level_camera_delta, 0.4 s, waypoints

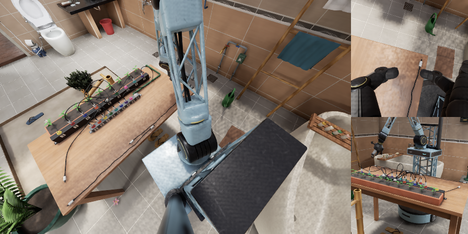R 37 684 734, 32 88 36, 86 -10 -51, 49, tips 0 -37 158, 30 125 157, 0 35 160, -30 125 157. Base. Camera 831, 0 87 49, 100 0 0

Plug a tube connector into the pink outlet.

R581594486478527519499t500500500i500500500m500500500r500500500 B500500500
